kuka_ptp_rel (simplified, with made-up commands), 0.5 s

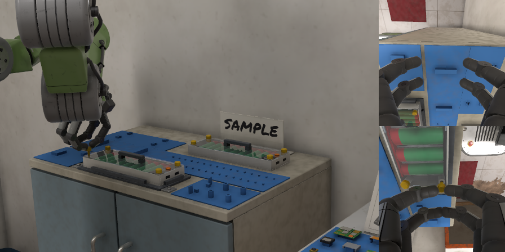R joints -43 0 24 84 143 126 1, 376 122 46, 0 17 -98, -100 1 0, 7, tips 18 -11 131, 18 11 131, -18 6 130, -18 -6 129. L joints 8 -3 42 68 129 136 -60, 507 260 67, 0 0 -100, 100 -1 0, 59, tips 18 38 139, 18 -38 138, -18 -38 139, -18 37 138. Torso joints 808. Base. Camera -505 -939 427, 74 63 -24, 64 -77 -4

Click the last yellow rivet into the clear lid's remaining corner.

R: PTP_REL {A1 -0.08, A2 0.02, A3 -0.61, A4 -0.16, A5 0.71, A6 -1.20, A7 0.72}
R: GRIP(0.0)
L: GRIP(59.6)
